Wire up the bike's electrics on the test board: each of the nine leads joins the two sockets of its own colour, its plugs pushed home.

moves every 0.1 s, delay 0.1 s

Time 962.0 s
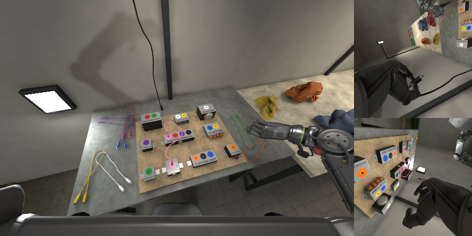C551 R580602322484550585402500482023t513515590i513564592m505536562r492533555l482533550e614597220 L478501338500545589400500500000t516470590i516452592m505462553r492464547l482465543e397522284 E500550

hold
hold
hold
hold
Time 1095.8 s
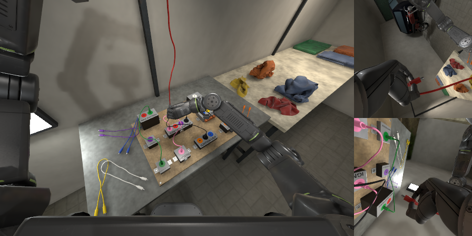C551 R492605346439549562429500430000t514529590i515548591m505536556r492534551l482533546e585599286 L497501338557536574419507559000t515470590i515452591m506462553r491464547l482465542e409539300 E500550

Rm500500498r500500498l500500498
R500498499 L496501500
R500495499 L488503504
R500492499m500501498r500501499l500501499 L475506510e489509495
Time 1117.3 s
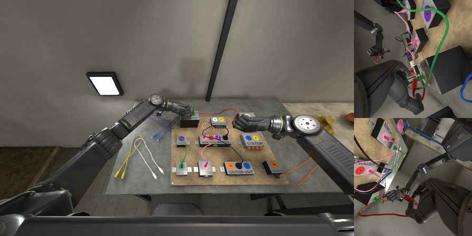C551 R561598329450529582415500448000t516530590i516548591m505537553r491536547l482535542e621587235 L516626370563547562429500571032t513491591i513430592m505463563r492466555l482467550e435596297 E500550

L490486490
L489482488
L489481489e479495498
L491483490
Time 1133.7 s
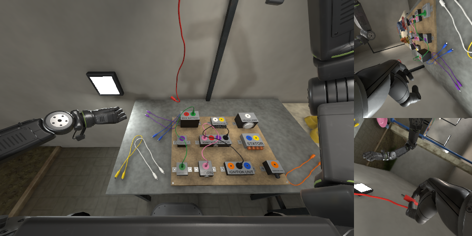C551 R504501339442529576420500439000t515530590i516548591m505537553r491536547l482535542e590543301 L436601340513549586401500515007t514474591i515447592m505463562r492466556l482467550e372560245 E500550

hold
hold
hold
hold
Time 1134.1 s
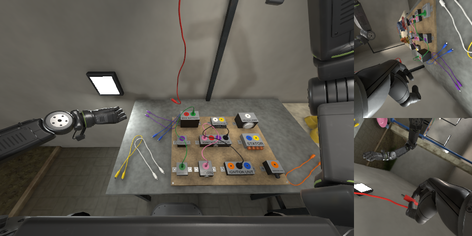C551 R504501339442529576420500439000t515530590i516548591m505537553r491536547l482535542e590543301 L436601340513549586401500515007t514474591i515447592m505463562r492466556l482467550e372560245 E500550

hold
hold
hold
hold
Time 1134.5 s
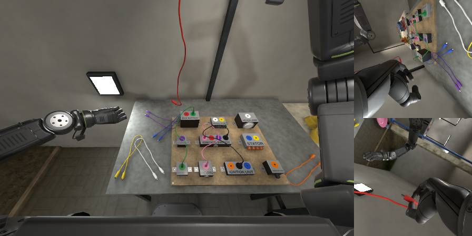C551 R504501339442529576420500439000t515530590i516548591m505537553r491536547l482535542e590543301 L436601340513549586401500515007t514474591i515447592m505463562r492466556l482467550e372560245 E500550

hold
hold
hold
hold
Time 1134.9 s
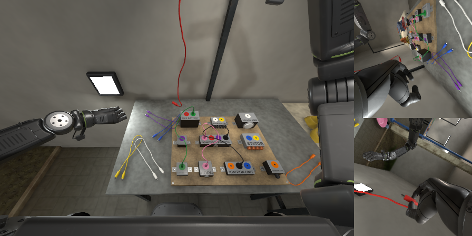C551 R504501339442529576420500439000t515530590i516548591m505537553r491536547l482535542e590543301 L436601340513549586401500515007t514474591i515447592m505463562r492466556l482467550e372560245 E500550

hold
hold
hold
hold
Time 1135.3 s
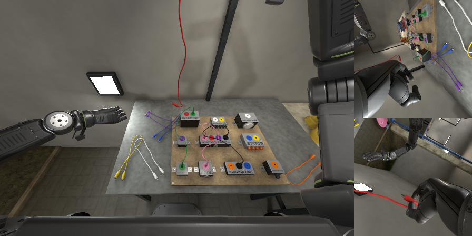C551 R504501339442529576420500439000t515530590i516548591m505537553r491536547l482535542e590543301 L436601340513549586401500515007t514474591i515447592m505463562r492466556l482467550e372560245 E500550

hold
hold
hold
hold
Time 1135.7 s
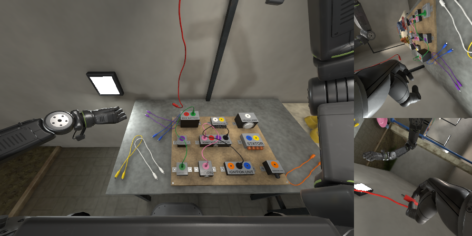C551 R504501339442529576420500439000t515530590i516548591m505537553r491536547l482535542e590543301 L436601340513549586401500515007t514474591i515447592m505463562r492466556l482467550e372560245 E500550

hold
hold
hold
hold
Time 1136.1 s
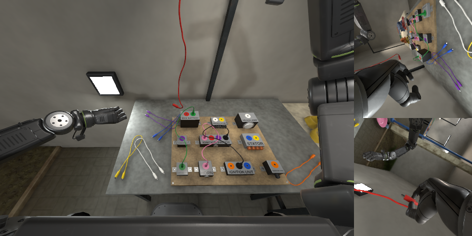C551 R504501339442529576420500439000t515530590i516548591m505537553r491536547l482535542e590543301 L436601340513549586401500515007t514474591i515447592m505463562r492466556l482467550e372560245 E500550

Rt503515491
hold
hold
hold
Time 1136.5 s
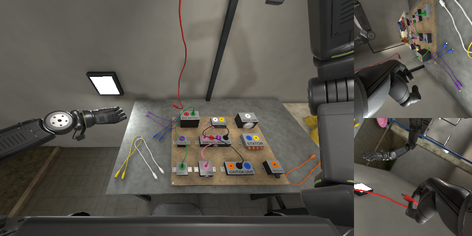C551 R504501339442529576420500439000t516529590i516547591m505537553r491536547l482535542e590543301 L436601340513549586401500515007t514474591i515447592m505463562r492466556l482467550e372560245 E500550

hold
hold
hold
hold
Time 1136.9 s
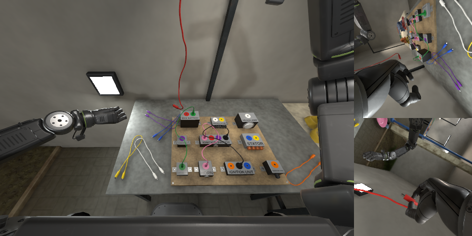C551 R504501339442529576420500439000t516529590i516547591m505537553r491536547l482535542e590543301 L436601340513549586401500515007t514474591i515447592m505463562r492466556l482467550e372560245 E500550

hold
B499503500
B495512499
B489524499
L496499497 B483536499
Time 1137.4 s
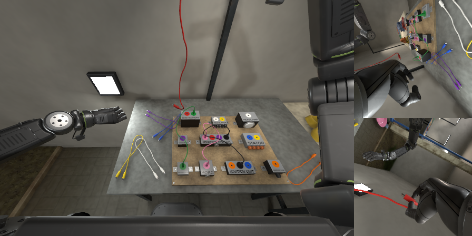C551 R504501338442528576420499439000t516529590i516547591m505537553r491536547l482535542e588543300 L435601340513550586401499515007t514474591i515447592m505463562r492466556l482467550e369560243 E500550

B479546498
B476554498
B474558498
B473558498
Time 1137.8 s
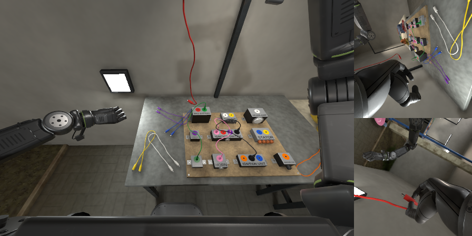C551 R504501338442528576421500439000t516529590i516547591m505537553r491536547l482535542e590543301 L436601340513549586401500515007t514474591i515447592m505463562r492466556l482467550e372560245 E500550

R502500500 B475555497
B477550498
B481542498
B486531499
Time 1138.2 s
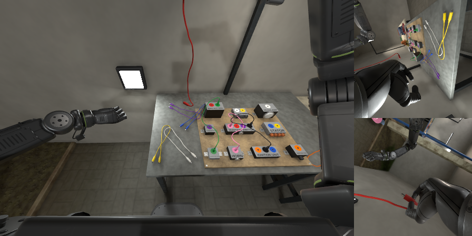C551 R505501339442529576420500439000t516529590i516547591m505537553r491536547l482535542e592543302 L436601340513549586401500515007t514474591i515447592m505463562r492466556l482467550e373561245 E500550

B492519499
hold
hold
hold
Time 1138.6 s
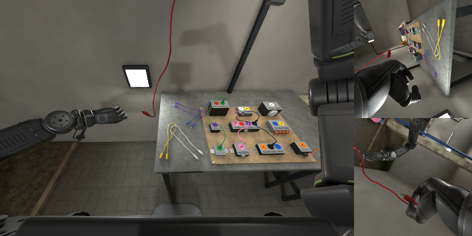C551 R505501339442529576420500439000t516529590i516547591m505537553r491536547l482535542e592543301 L437601340513549586401500515007t514474591i515447592m505463562r492466556l482467550e373561245 E500550

hold
hold
hold
hold
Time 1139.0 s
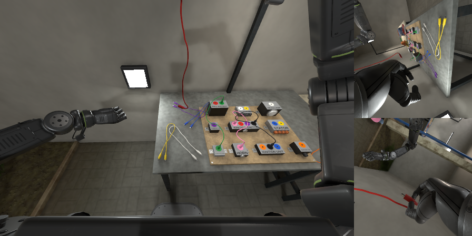C551 R504501338442528576420500439000t516529590i516547591m505537553r491536547l482535542e590543301 L436601340513549586401500515007t514474591i515447592m505463562r492466556l482467550e372560245 E500550

hold
hold
hold
hold
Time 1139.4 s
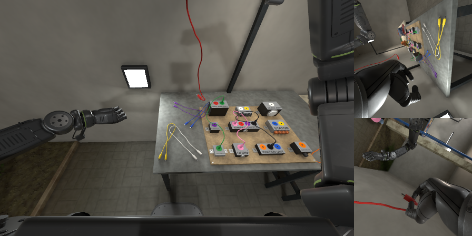C551 R504501339442529576420500439000t516529590i516547591m505537553r491536547l482535542e590543301 L436601340513550586401500515007t514474591i515447592m505463562r492466556l482467550e371560245 E500550

hold
hold
hold
hold
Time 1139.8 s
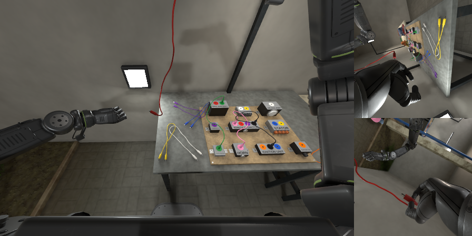C551 R504501339442529576420500439000t516529590i516547591m505537553r491536547l482535542e590543301 L436601340513549586401500515007t514474591i515447592m505463562r492466556l482467550e372560245 E500550

hold
hold
hold
hold
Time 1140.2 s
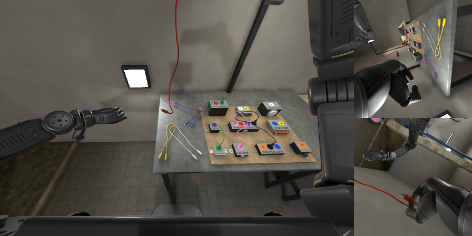C551 R504501339442529576420500439000t516529590i516547591m505537553r491536547l482535542e590543301 L436601340513549586401500515007t514474591i515447592m505463562r492466556l482467550e372560245 E500550

hold
R505496498500501500500
R509495496500502500500
R515506494500503500500
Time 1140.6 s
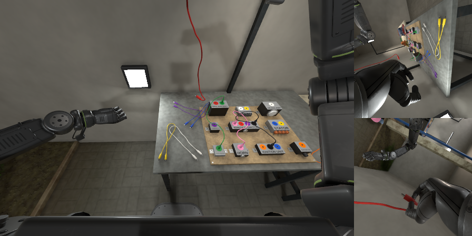C551 R505500338443529577420500440000t516529590i516547591m505537553r491536547l482535542e591542301 L436601340513549586401500515007t514474591i515447592m505463562r492466556l482467550e372560245 E500550

R520523492500504500500
R523542492500504500500
R524554492500504500500
R522562492500503500500
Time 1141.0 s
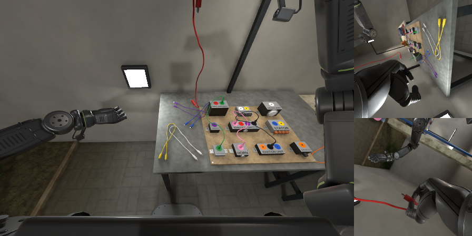C551 R512511337446528579417500444000t516529590i516547591m505537553r491536547l482535542e599551296 L436601340513549586401500515007t514474591i515447592m505463562r492466556l482467550e372560245 E500550

R518563492500502500500e532541470
R514557493500502499500e527533471
R510548495e521525475
R508540496
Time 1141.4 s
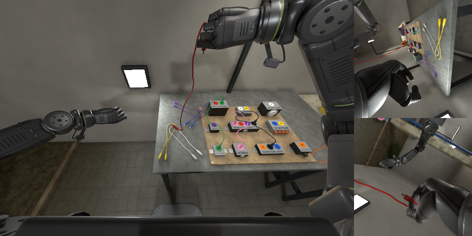C551 R517531335448528581416500446000t516529590i516547591m505537553r491536547l482535542e609563287 L436601340513549586401500515007t514474591i515447592m505463562r492466556l482467550e371561245 E500550

R506536497500501499500
R505532498
R504529498500501500500
R503525498
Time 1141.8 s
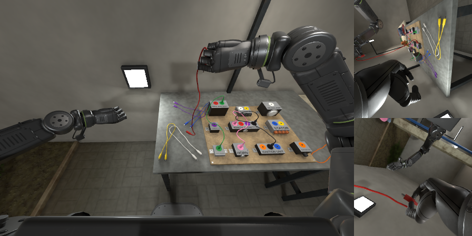C551 R519542334449528581415500447000t516529590i516547591m505537553r491536547l482535542e612568281 L436601340513550586401500515007t514474591i515447592m505463562r492466556l482467550e372561245 E500550

R503522498
R502518498499501500500
R502515498
R501511498
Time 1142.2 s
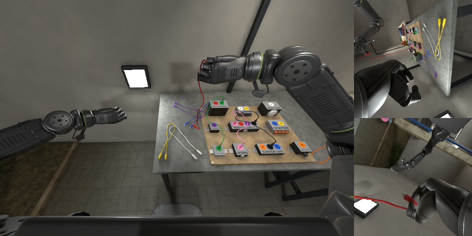C551 R519548334450529582415500448000t516529590i516547591m505537553r491536547l482535542e614571277 L436601340513549586401500515007t514474591i515447592m505463562r492466556l482467550e372561245 E500550

R501509498
hold
hold
hold
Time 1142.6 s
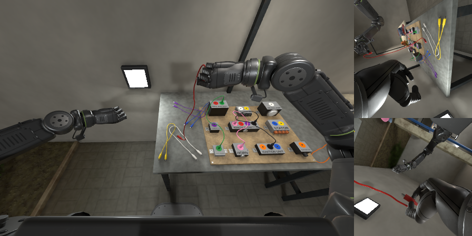C551 R519551334450529582415500448000t516529590i516547591m505537553r491536547l482535542e614572276 L436601340513549586401500515007t514474591i515447592m505463562r492466556l482467550e372561245 E500550

hold
hold
hold
hold
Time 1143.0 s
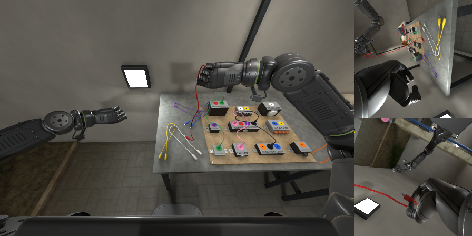C551 R519551334450529582415500448000t516529590i516547591m505537553r491536547l482535542e614572276 L436601340513549586401500515007t514474591i515447592m505463562r492466556l482467550e372561245 E500550

hold
hold
hold
hold
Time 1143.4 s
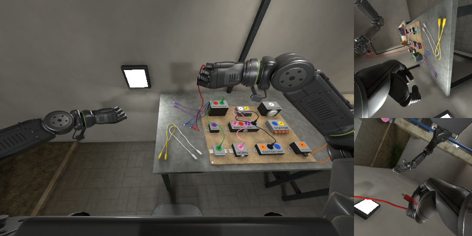C551 R519551334450529582415500448000t516529590i516547591m505537553r491536547l482535542e614572276 L436601340513549586401500515007t514474591i515447592m505463562r492466556l482467550e372561245 E500550

hold
hold
hold
hold
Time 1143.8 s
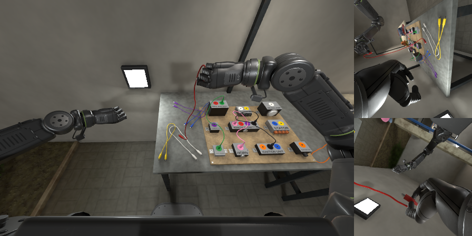C551 R519551334450529582415500448000t516529590i516547591m505537553r491536547l482535542e614572276 L436601340513549586401500515007t514474591i515447592m505463562r492466556l482467550e372561245 E500550

hold
hold
hold
hold
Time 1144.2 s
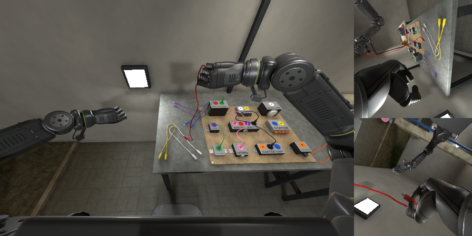C551 R519551334450529582415500448000t516529590i516547591m505537553r491536547l482535542e614572276 L436601340513549586401500515007t514474591i515447592m505463562r492466556l482467550e372561245 E500550

hold
hold
hold
hold
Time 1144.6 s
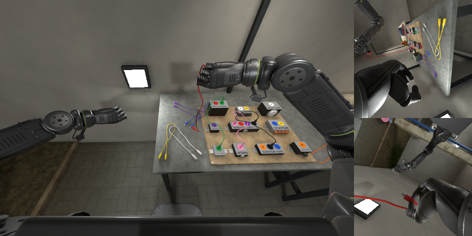C551 R519551334450529582415500448000t516529590i516547591m505537553r491536547l482535542e614572276 L436601340513549586401500515007t514474591i515447592m505463562r492466556l482467550e372561245 E500550

hold
hold
hold
hold
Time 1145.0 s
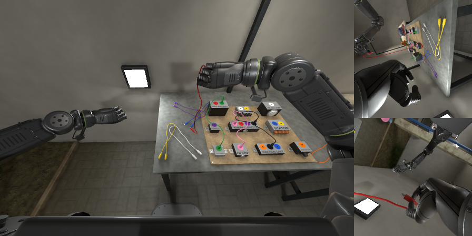C551 R519551334450529582415500448000t516529590i516547591m505537553r491536547l482535542e614572276 L436601340513549586401500515007t514474591i515447592m505463562r492466556l482467550e372561245 E500550

Rt501515491
hold
hold
hold
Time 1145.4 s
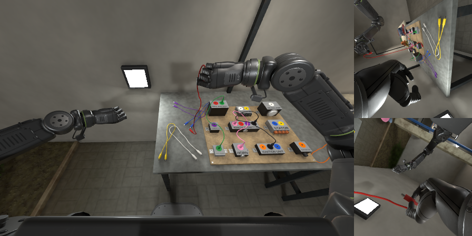C551 R519551334450529582415500448000t516530590i516548591m505537553r491536547l482535542e614572276 L436601340513549586401500515007t514474591i515447592m505463562r492466556l482467550e372561245 E500550

hold
hold
hold
hold
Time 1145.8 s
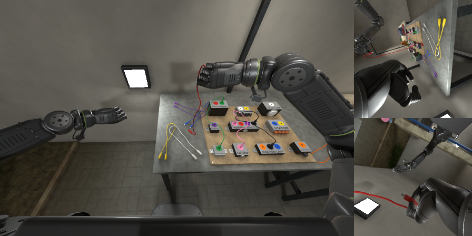C551 R519551334450529582415500448000t515530590i516548591m505537553r491536547l482535542e614572276 L436601340513549586401500515007t514474591i515447592m505463562r492466556l482467550e372561245 E500550

hold
hold
R500509499
R500518500
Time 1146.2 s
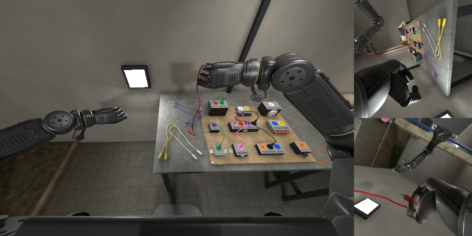C551 R519551334450529582415500448000t515530590i516548591m505537553r491536547l482535542e614573276 L436601340513549586401500515007t514474591i515447592m505463562r492466556l482467550e372561245 E500550

R500528501498504499500
R500533503496509497500
R499536505492514496500
R498536507490517495500
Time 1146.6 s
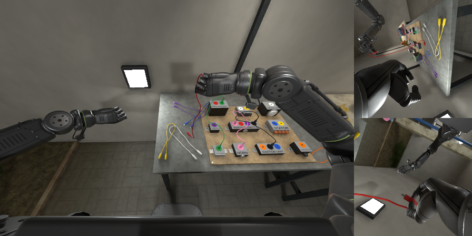C551 R519562335457533584411500455000t515530590i516548591m505537553r491536547l482535542e615575274 L436601340513549586401500515007t514474591i515447592m505463562r492466556l482467550e371561245 E500550

R498534509488520495500
R498532511487521495500
R498531513487521496500
R498530514487521497500
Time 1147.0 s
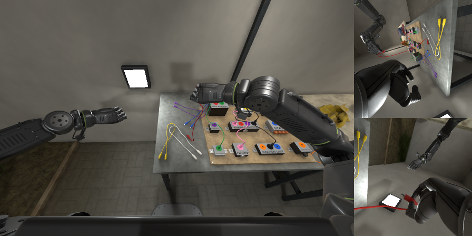C551 R519574339479547585403500476000t515530590i516548591m505537553r491536547l482535542e612578277 L436601340513550586401500515007t514474591i515447592m505463562r492466556l482467550e372561245 E500550

R499530515487521498500
R499529516486521499500
R499529517486521500500
R499529518486521500500
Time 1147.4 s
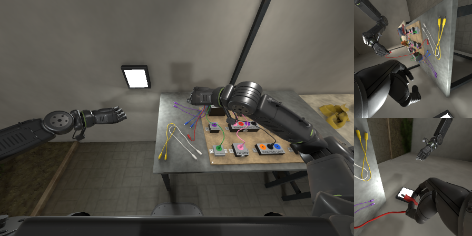C551 R519584345499561579400500499000t515530590i516548591m505537553r491536547l482535542e605584282 L436601340513549586401500515007t514474591i515447592m505463562r492466556l482467550e372561245 E500550

R499529518486521501500
R499529519487521502500
R499529519487521503500
R499529520487521503500
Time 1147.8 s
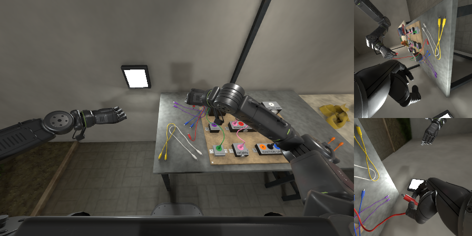C551 R520595351516573567403500523000t515530590i516548591m505537553r491536547l482535542e597588287 L436601340513550586401500515007t514474591i515447592m505463562r492466556l482467550e372560245 E500550

R499529520487521504500e477509512
R499529521487521505500e481502513
R500529521488521506500e482501511
R501529521489521507500e481504509
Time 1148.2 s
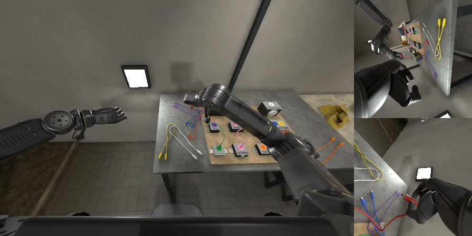C551 R519605358526583550411500546000t515530590i516548591m505537553r491536547l482535542e590590291 L436601340513549586401500515007t514474591i515447592m505463562r492466556l482467550e372560245 E500550

R501529521489521507500
R501529521489520508500
R501529521490520509500
R502527520491519509500
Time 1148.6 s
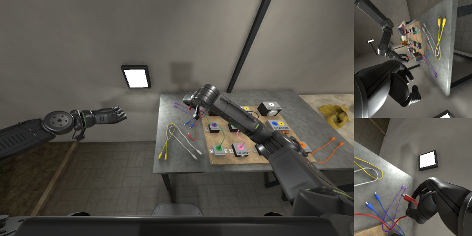C551 R520615365528590532424500565000t515530590i516548591m505537553r491536547l482535542e583593293 L436601340513550586401500515007t514474591i515447592m505463562r492466556l482467550e372560245 E500550

R502519514494514507500
R502510507
hold
R501500499500501500500
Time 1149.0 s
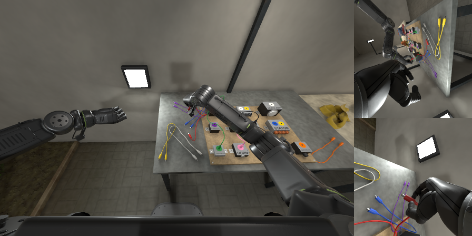C551 R520620368526594523433500574000t515530590i516548591m505537553r491536547l482535542e580595293 L436601340513549586401500515007t514474591i515447592m505463562r492466556l482467550e372560244 E500550

hold
hold
hold
hold
R501509506498506504500
